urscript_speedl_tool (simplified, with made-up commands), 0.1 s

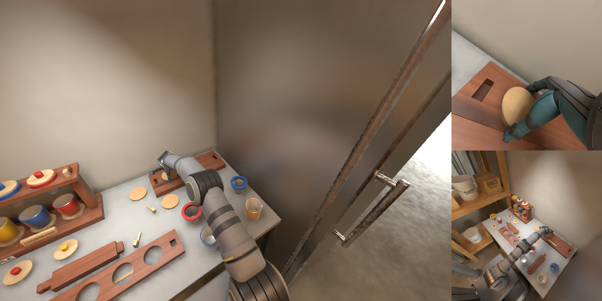R -297 670 642, -5 100 0, -31 -2 95, 81, tips 13 -10 103, 20 87 105, 5 89 105. Base. Camera 710, 0 62 78, 100 0 0

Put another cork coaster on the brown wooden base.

speedl(in_tool([0.004, 0.002, -0.080, 0.00, 0.00, 0.00]), a=5)
rq_move(0)
set_thumb([0.000, 0.000, 0.000])
set_index([0.000, 0.000, 0.000])
set_middle([0.000, 0.000, 0.000])
set_base([0.000, 0.000, 0.00])
